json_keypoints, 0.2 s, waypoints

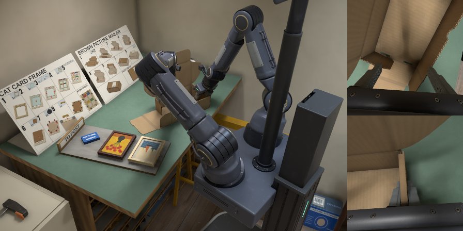R 486 -227 906, 52 -11 -85, -20 -98 0, 9. L 491 -9 969, -1 -1 -100, -99 -11 1, 96. Base. Camera -393 897 1803, 56 -59 -58, -73 -68 0
{"right": {"points": [423.5, -214.2, 1007.2, 489.0, -212.5, 905.6, 483.1, -241.3, 905.6]}, "left": {"points": [492.0, -8.3, 1089.3, 433.3, -15.3, 970.0, 548.1, -2.6, 968.7]}, "base": [0.0, 0.0, 0.000]}

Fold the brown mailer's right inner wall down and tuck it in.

{"right": {"points": [424.6, -214.3, 1001.8, 491.0, -213.3, 900.8, 485.5, -240.8, 900.8]}, "left": {"points": [474.5, 12.0, 1099.6, 432.1, 10.2, 979.9, 515.5, 12.9, 979.4]}}
